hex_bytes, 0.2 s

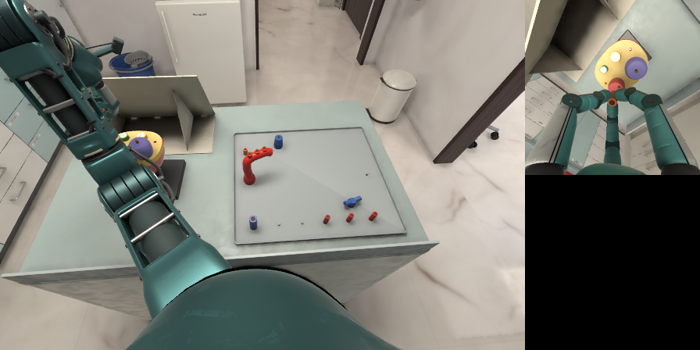R -350 364 430, -9 99 14, 23 16 -96, 8, tips 0 -11 151, 11 6 152, -11 7 152. Base. Head -5 54. Camera 1506, 0 81 58, 100 0 0

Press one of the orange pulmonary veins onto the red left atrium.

78989D95780F7EA7B8DD4800800800800800800800800800800800800800800
